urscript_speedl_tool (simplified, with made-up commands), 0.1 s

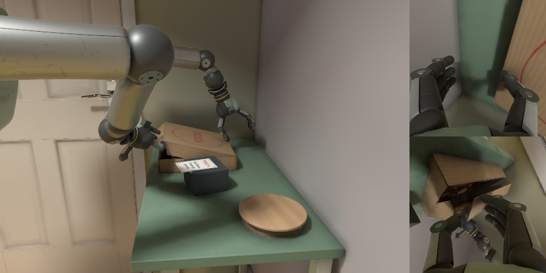R -162 327 981, 39 41 83, -75 -38 54, 24, tips 0 -21 144, 23 15 144, 0 21 147, -23 21 147. L 136 342 1137, 44 90 4, -89 44 -8, 86, tips 0 53 145, 23 -51 147, 0 -52 147, -23 -51 147. Base. Camera 440, 0 30 95, 100 0 0

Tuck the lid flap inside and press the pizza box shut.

right: speedl(in_tool([-0.016, 0.023, -0.008, 0.02, 0.02, 0.97]), a=5)
right: rq_move(164)
right: set_thumb([0.000, -0.029, 0.002])
right: set_index([0.000, 0.037, 0.008])
right: set_middle([0.000, 0.000, 0.000])
right: set_ring([0.000, 0.000, 0.000])
left: speedl(in_tool([0.000, 0.000, 0.000, 0.00, 0.00, 0.00]), a=5)
left: rq_move(58)
left: set_thumb([0.000, 0.000, 0.000])
left: set_index([0.000, 0.000, 0.000])
left: set_middle([0.000, 0.000, 0.000])
left: set_ring([0.000, 0.000, 0.000])
set_base([0.000, 0.000, 0.00])
